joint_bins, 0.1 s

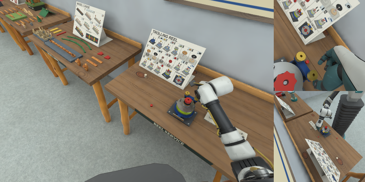R joints 6 36 102 18 -73 32, 468 -450 965, 0 0 -100, 91 -41 0, 25, tips 9 19 124, 15 74 125, 6 44 74, -10 40 66, -21 39 59. Torso joints 455. Base. Camera 66 -20 1554, 64 -11 -76, -18 -98 0

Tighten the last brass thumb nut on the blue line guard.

123 129 133 128 128 131 70 130 128 128 128 128 128 128 128 128 128 128 128 128 128 128 128 128 128 128
